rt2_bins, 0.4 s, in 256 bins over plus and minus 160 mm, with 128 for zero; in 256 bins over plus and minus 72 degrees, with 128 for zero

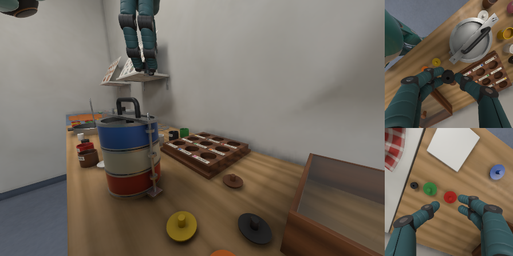R 353 -496 146, -1 1 -100, -51 86 1, 34, tips 0 -26 145, 12 25 147, -12 25 147. L 289 299 285, 0 0 -100, 63 77 0, 18, tips 0 18 146, 12 -17 146, -12 -17 147. Base. Head 46 14. Camera 173 67 230, 68 70 -25, 72 -70 0

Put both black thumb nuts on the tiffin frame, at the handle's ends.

0 147 70 88 129 128 150 186 128 128 128 128 128 128 128 128 128 128 128 128 128 128 128 249 128 128 128 128 128 128 128 128 128 128 128 128 128 128
